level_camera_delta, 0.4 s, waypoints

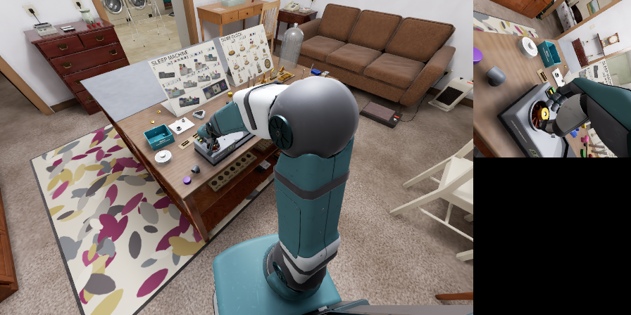R -103 555 538, 20 94 27, -79 0 61, 29, tips 15 25 124, 24 69 125, 6 69 125. Base. Head -13 51. Camera 652, 0 77 64, 100 0 0

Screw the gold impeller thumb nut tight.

R501514500500500500501t500500500i500500500m500500499 B500500500
